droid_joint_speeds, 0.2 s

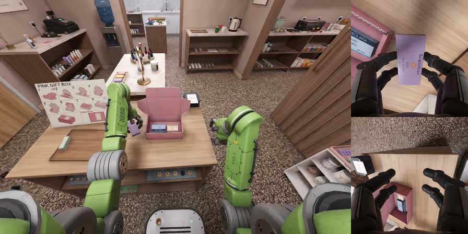R joints 4 -36 82 97 118 152 -67, 460 -213 174, 47 0 -88, -88 -1 -47, 52, tips 19 -34 147, 18 34 146, -18 34 146, -18 -35 147. L joints 5 5 84 24 117 151 52, 556 245 106, -1 1 -100, -51 86 1, 44, tips 18 31 146, 18 -29 146, -18 -29 146, -18 31 146. Torso joints 616. Base. Camera 112 -1 663, 69 -1 -73, -2 -100 0

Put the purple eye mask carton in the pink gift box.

[0.00, 0.00, -0.01, 0.01, 0.00, 0.00, 0.00, 0.59, 0.000, 0.000, 0.000, 0.000, 0.000, 0.000, 0.000, 0.000, 0.000, 0.000, 0.000, 0.000, -0.53, 0.62, -0.48, -0.23, 0.16, -0.19, -0.26, 0.77, 0.000, 0.000, 0.000, 0.000, 0.000, 0.000, 0.000, 0.000, 0.000, 0.000, 0.000, 0.000, 0.002, 0.000, 0.000, 0.00]
